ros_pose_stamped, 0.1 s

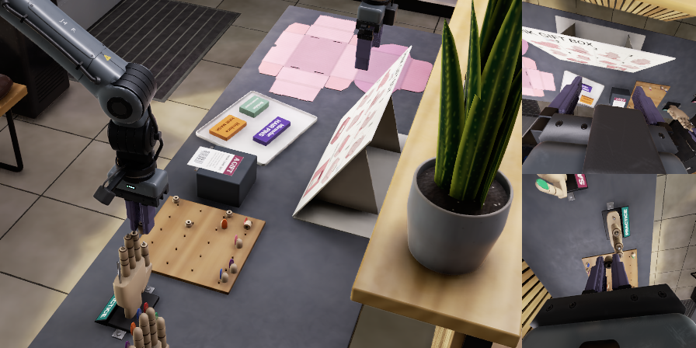R 295 -573 227, 0 0 -100, -100 -1 0, 15. L 575 -54 377, 0 0 -100, 0 -100 0, 94. Base. Camera 821 -1441 1163, -25 73 -63, 94 35 3
right_pose: {position: {x: 0.2951, y: -0.5735, z: 0.2273}, orientation: {x: -0.711, y: 0.703, z: 0.001, w: 0.001}}
right_gripper: {position: 0.0148}
left_pose: {position: {x: 0.5752, y: -0.0540, z: 0.3765}, orientation: {x: 1.000, y: 0.000, z: 0.000, w: 0.000}}
left_gripper: {position: 0.0940}
base: {forward: 0.0000, left: 0.0000, turn_left: 0.000}

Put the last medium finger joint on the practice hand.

right_pose: {position: {x: 0.2828, y: -0.6113, z: 0.2422}, orientation: {x: -0.711, y: 0.704, z: 0.000, w: 0.002}}
right_gripper: {position: 0.0002}
